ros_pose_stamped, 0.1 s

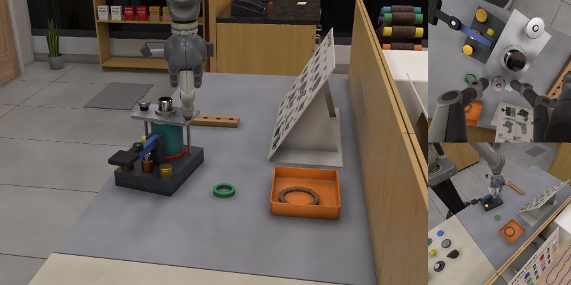R 590 265 177, -1 2 -100, -20 98 2, 46, tips 0 -36 176, 30 125 157, 0 33 178, -30 122 160. Base. Camera 812 -893 625, -12 90 -42, 99 13 -2
pose: {position: {x: 0.5899, y: 0.2647, z: 0.1766}, orientation: {x: 0.101, y: -0.995, z: -0.012, w: 0.003}}
gripper: {position: 0.0456}
thumb: {thumb_x: 0.0000, thumb_y: -0.0356, thumb_z: 0.1760}
index: {index_x: 0.0303, index_y: 0.1249, index_z: 0.1566}
middle: {middle_x: 0.0000, middle_y: 0.0333, middle_z: 0.1780}
ring: {ring_x: -0.0303, ring_y: 0.1217, ring_z: 0.1597}
base: {forward: 0.0000, left: 0.0000, turn_left: 0.000}

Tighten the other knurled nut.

pose: {position: {x: 0.5904, y: 0.2643, z: 0.1761}, orientation: {x: 0.102, y: -0.995, z: -0.010, w: 0.003}}
gripper: {position: 0.0457}
thumb: {thumb_x: 0.0000, thumb_y: -0.0359, thumb_z: 0.1755}
index: {index_x: 0.0303, index_y: 0.1246, index_z: 0.1570}
middle: {middle_x: 0.0000, middle_y: 0.0336, middle_z: 0.1784}
ring: {ring_x: -0.0303, ring_y: 0.1260, ring_z: 0.1555}
base: {forward: 0.0002, left: 0.0000, turn_left: 0.000}
